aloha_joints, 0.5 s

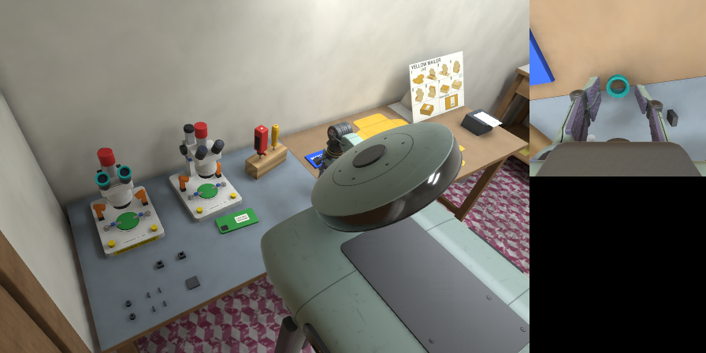R joints 90 92 -86 89 -88 94 -82, 617 -405 38, 0 0 -100, -99 16 0, 55. Torso joints 621. Base. Camera -111 397 1036, 60 -40 -69, -51 -86 6
[1.578, 1.606, -1.495, 1.550, -1.539, 1.646, -1.433, 0.46, 0.621, 0.000, 0.000, 0.000]

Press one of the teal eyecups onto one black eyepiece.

[1.579, 1.588, -1.514, 1.554, -1.556, 1.626, -1.432, 0.13, 0.621, 0.000, 0.000, 0.000]
